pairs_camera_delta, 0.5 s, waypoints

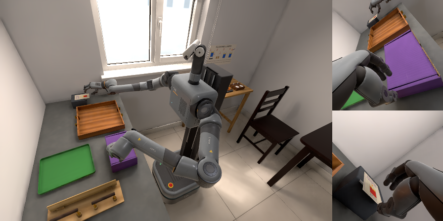R -679 -162 1319, -75 48 45, -64 -34 -69, 40, tips 17 18 124, 26 75 125, 6 75 125, -13 40 67. L -258 250 808, -10 78 62, 65 52 -55, 35, tips 17 -21 124, 26 -72 125, 6 -73 125, -13 -40 66. Base. Camera 860, 9 -78 -62

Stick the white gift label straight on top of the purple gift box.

R: position x=-18 y=+27 z=+9 rotation rx=-0.1 ry=+1.2 rz=+0.9 thumb thumb_x=+0 thumb_y=+0 thumb_z=+0 index index_x=+0 index_y=+0 index_z=+1 middle middle_x=+0 middle_y=+0 middle_z=+0 ring ring_x=+0 ring_y=+1 ring_z=+0 | L: grip=+1 thumb thumb_x=+0 thumb_y=+0 thumb_z=+0 index index_x=+0 index_y=+0 index_z=+0 middle middle_x=+0 middle_y=+0 middle_z=+0 ring ring_x=+0 ring_y=+0 ring_z=+0 | base forward=+0 left=+0 turn_left=+0.0
